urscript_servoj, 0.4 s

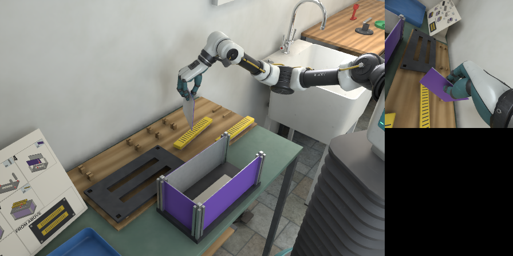R joints 31 54 98 56 -84 1, 520 -483 1084, 6 -1 -100, 99 9 6, 0, tips 15 39 124, 22 53 126, 4 52 124, -12 49 122, -27 50 109. Torso joints 380. Base. Camera 874 541 1742, -27 -75 -60, -95 32 4
servoj([0.5362, 0.9442, 1.7062, 0.9747, -1.4590, 0.0261])
rq_move(255)
set_thumb([0.015, 0.039, 0.124])
set_index([0.022, 0.053, 0.126])
set_middle([0.004, 0.052, 0.124])
set_ring([-0.012, 0.049, 0.122])
set_little([-0.027, 0.050, 0.109])
set_torso([0.380])
set_base([0.000, 0.000, 0.0000])

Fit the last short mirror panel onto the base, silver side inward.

servoj([0.4842, 1.0905, 1.7898, 1.3008, -1.4316, -0.1483])
set_thumb([0.016, 0.052, 0.120])
set_index([0.020, 0.044, 0.122])
set_middle([0.004, 0.051, 0.124])
set_ring([-0.012, 0.046, 0.120])
set_base([0.000, 0.000, -0.0001])
